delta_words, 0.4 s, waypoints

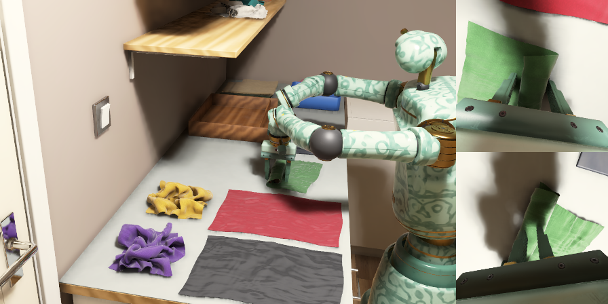R 216 695 1621, -1 100 0, 94 1 34, 19. L 187 725 1498, 1 100 -1, -97 1 23, 56. Base. Camera 740, 1 39 92, 100 -3 0

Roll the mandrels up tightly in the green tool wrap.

R right 6 down 1 near 2 tipaway 0 close 4 L right 0 tipaway 0 B500500500
